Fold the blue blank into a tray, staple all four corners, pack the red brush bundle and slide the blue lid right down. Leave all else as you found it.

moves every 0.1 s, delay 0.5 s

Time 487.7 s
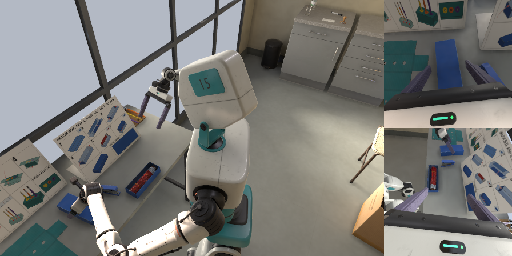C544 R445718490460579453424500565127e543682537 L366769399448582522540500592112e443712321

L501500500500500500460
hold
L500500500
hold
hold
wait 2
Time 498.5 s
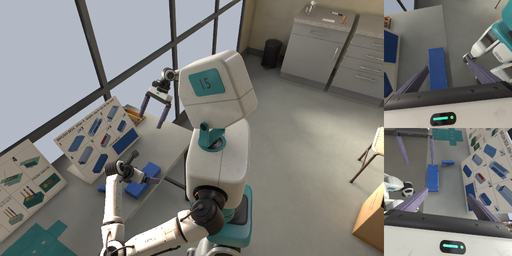C544 R445718490460579453424500565127e543682537 L446747427529582549586500448128e441708322

hold
hold
hold
hold
hold
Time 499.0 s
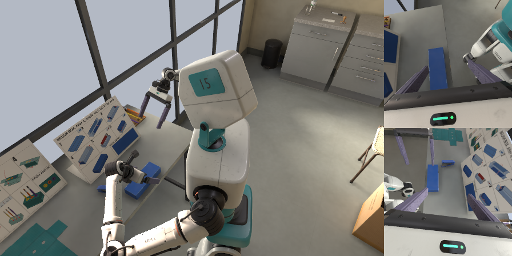C544 R445718490460579453424500565127e543682537 L446747427529582549586500448128e441708322

done
